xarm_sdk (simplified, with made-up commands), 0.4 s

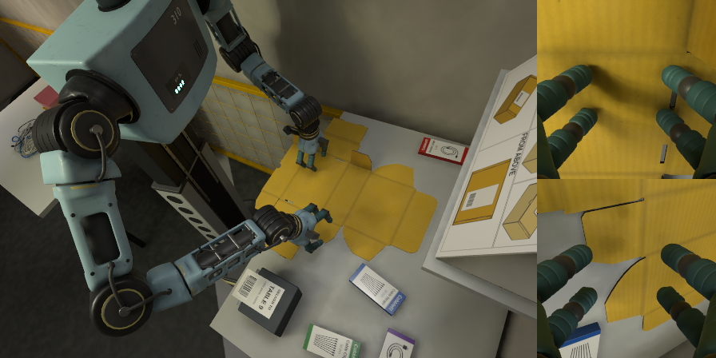R 377 -121 67, 29 40 -87, 24 85 47, 48, tips 18 -32 131, 19 32 131, -19 32 131, -19 -32 131. L 302 132 17, 0 0 -100, 27 96 0, 48, tips 19 32 131, 19 -32 131, -19 -31 131, -19 32 131. Base. Camera 515 -429 854, -34 46 -82, 93 29 -22
right.set_servo_cartesian([376.7, -120.9, 66.7, 151.3, 8.8, 159.4])
right.set_gripper_position(362)
right.move_thumb(18.5, -31.6, 131.3)
right.move_index(18.6, 32.2, 131.2)
right.move_middle(-18.6, 32.2, 130.9)
right.move_ring(-18.6, -31.8, 131.2)
left.set_servo_cartesian([302.2, 132.1, 17.2, 179.8, -0.2, 164.5])
left.set_gripper_position(363)
left.move_thumb(18.9, 32.3, 131.1)
left.move_index(18.6, -31.6, 130.8)
left.move_middle(-18.6, -31.2, 130.6)
left.move_ring(-18.6, 32.0, 130.7)
base.move(0.0, 0.0, 0.0)

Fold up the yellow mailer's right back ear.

right.set_servo_cartesian([377.1, -121.1, 54.0, 151.7, 8.9, 159.4])
right.set_gripper_position(361)
right.move_thumb(18.9, -31.5, 131.3)
right.move_index(18.6, 31.9, 131.2)
right.move_middle(-18.6, 32.5, 131.0)
right.move_ring(-18.6, -31.2, 131.4)
left.set_servo_cartesian([300.8, 132.7, 11.6, 179.9, 5.0, 164.5])
left.set_gripper_position(361)
left.move_thumb(17.9, 31.3, 131.1)
left.move_index(18.6, -32.3, 131.3)
left.move_middle(-18.6, -32.9, 130.9)
left.move_ring(-18.6, 31.9, 131.7)
